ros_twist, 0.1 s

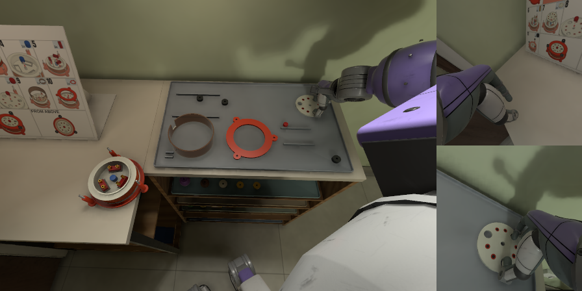R 373 -543 1, -2 1 -100, 74 -67 -2, 23, tips 16 20 106, 17 73 108, 7 44 68, -10 40 61. L 511 364 133, 0 0 -100, -71 -71 0, 9, tips 15 -29 124, 15 -64 125, 7 -43 74, -10 -40 66. Base. Head -29 60. Camera 130 -33 533, 44 -25 -86, -49 -87 0

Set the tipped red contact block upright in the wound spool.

right_twist: {linear: {x: 0.008, y: 0.016, z: 0.096}, angular: {x: 0.00, y: 0.00, z: 0.00}}
right_gripper: {position: 0.008}
right_thumb: {thumb_x: 0.001, thumb_y: -0.011, thumb_z: 0.003}
right_index: {index_x: -0.008, index_y: 0.025, index_z: 0.005}
right_middle: {middle_x: 0.000, middle_y: 0.000, middle_z: 0.000}
right_ring: {ring_x: 0.000, ring_y: 0.000, ring_z: 0.000}
left_twist: {linear: {x: 0.000, y: 0.000, z: 0.000}, angular: {x: 0.00, y: 0.00, z: 0.00}}
left_gripper: {position: 0.009}
left_thumb: {thumb_x: 0.000, thumb_y: 0.000, thumb_z: 0.000}
left_index: {index_x: 0.000, index_y: 0.000, index_z: 0.000}
left_middle: {middle_x: 0.000, middle_y: 0.000, middle_z: 0.000}
left_ring: {ring_x: 0.000, ring_y: 0.000, ring_z: 0.000}
cmd_vel: {linear: {x: 0.000, y: 0.000}, angular: {z: 0.00}}
head: {pan: 0.00, tilt: 0.00}
